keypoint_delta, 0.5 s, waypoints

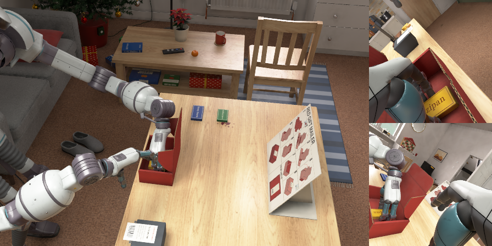R -155 1169 1103, 34 91 26, 71 -42 56, 119, tips 21 -14 152, 30 128 154, 6 130 154. L -83 1366 1333, 13 99 -5, 16 2 99, 40, tips 21 -22 154, 30 -82 155, 5 -82 155. Base. Camera 2161, 1 64 76, 100 -2 0

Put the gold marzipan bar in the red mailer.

R500500500t500501500i501501500m500500500 L500500501501500503500500494t500501500i500498500m500499500 B500500500
